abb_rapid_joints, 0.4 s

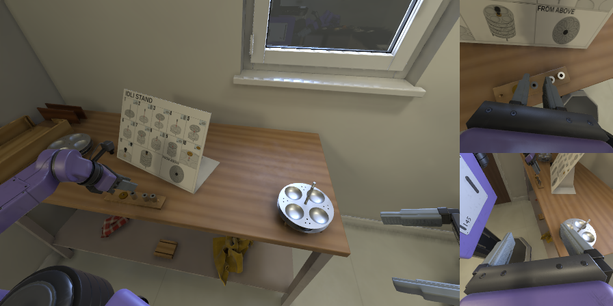R joints 139 82 59 128 129 74 -84, 364 -140 1091, -5 83 -56, 98 14 12, 94. L joints 98 130 82 125 74 71 -37, 346 528 905, 52 -9 -85, -17 -98 0, 29. Torso joints 688. Base. Head 27 41. Camera 125 38 1412, 67 34 -66, 45 -89 0
T_ROB_R: MoveAbsJ [139.2,81.5,58.6,128.2,128.8,73.8,-83.8], vmax, fine, tool0;
T_ROB_R: g_MoveTo 94.0;
T_ROB_L: MoveAbsJ [98.0,130.4,82.0,124.8,74.0,71.2,-37.4], vmax, fine, tool0;
T_ROB_L: g_MoveTo 29.0;
Set_torso [688.3];
Set_base [0.0,0.0,0.0];
Set_head [26.9,41.4];

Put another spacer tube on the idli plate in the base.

T_ROB_L: MoveAbsJ [98.3,130.5,78.6,124.5,73.2,68.2,-36.8], vmax, fine, tool0;
